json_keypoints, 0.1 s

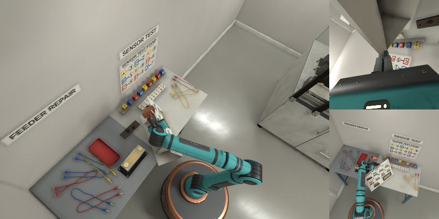R 567 27 258, 44 -65 -62, 42 76 -50, 3. Camera 302 538 1339, 22 -48 -85, -77 -62 15
{"arm": {"points": [514.0, 104.8, 332.8, 562.4, 18.5, 264.0, 571.9, 35.8, 252.7]}}

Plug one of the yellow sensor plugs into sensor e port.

{"arm": {"points": [514.5, 104.0, 332.6, 555.6, 5.3, 271.3, 579.1, 48.7, 243.4]}}
